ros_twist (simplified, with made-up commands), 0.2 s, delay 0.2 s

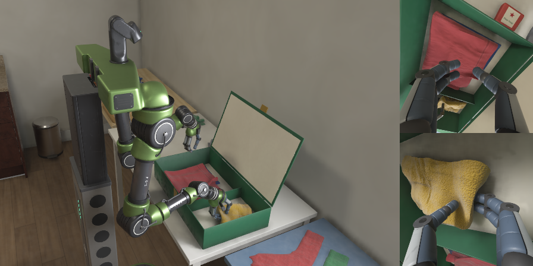R 451 -152 43, 32 0 -95, -95 4 -32, 27, tips 0 -23 145, 12 21 146, -12 21 146. L 461 217 211, 0 0 -100, 94 34 0, 23, tips 0 20 146, 12 -19 147, -12 -19 147. Base. Camera -288 -1250 1185, 42 78 -47, 89 -45 5

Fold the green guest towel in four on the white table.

right_twist: {linear: {x: -0.033, y: -0.004, z: 0.083}, angular: {x: 0.04, y: 0.25, z: -0.15}}
right_gripper: {position: 0.035}
right_thumb: {thumb_x: 0.000, thumb_y: -0.021, thumb_z: 0.005}
right_index: {index_x: 0.000, index_y: 0.026, index_z: 0.005}
right_middle: {middle_x: 0.000, middle_y: 0.024, middle_z: 0.005}
left_twist: {linear: {x: 0.000, y: 0.000, z: 0.000}, angular: {x: 0.00, y: 0.00, z: 0.00}}
left_gripper: {position: 0.022}
left_thumb: {thumb_x: 0.000, thumb_y: 0.000, thumb_z: 0.000}
left_index: {index_x: 0.000, index_y: 0.000, index_z: 0.000}
left_middle: {middle_x: 0.000, middle_y: 0.000, middle_z: 0.000}
cmd_vel: {linear: {x: 0.000, y: 0.000}, angular: {z: 0.00}}
